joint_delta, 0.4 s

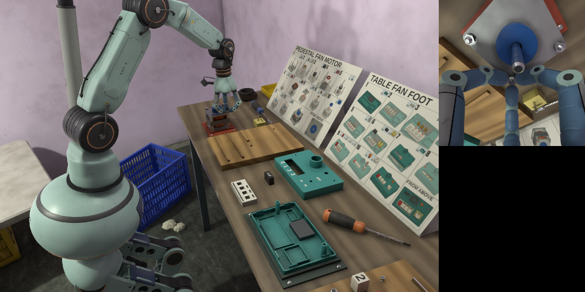R joints -28 25 94 -7 51 13, 441 244 84, 0 0 -100, 94 33 0, 12, tips 0 -14 134, 13 7 134, -12 7 134. Torso joints 190. Base. Camera 107 -934 633, 20 84 -50, 95 -29 -9

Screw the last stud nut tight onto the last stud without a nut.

R500500499501500404488t500506498i494497499m506496498 B500500500
